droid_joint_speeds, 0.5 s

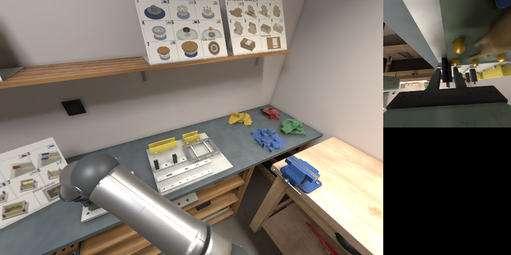R joints -41 56 1 83 -36 83 -29, 487 226 924, 0 -78 -63, 100 0 0, 30. Torso joints 578. Base. Camera 12 114 1604, 73 -33 -60, -41 -91 0

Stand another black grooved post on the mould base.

[0.10, -0.26, 0.02, 0.10, 0.02, -0.02, -0.13, 0.67, 0.000, 0.000, 0.000, 0.000]
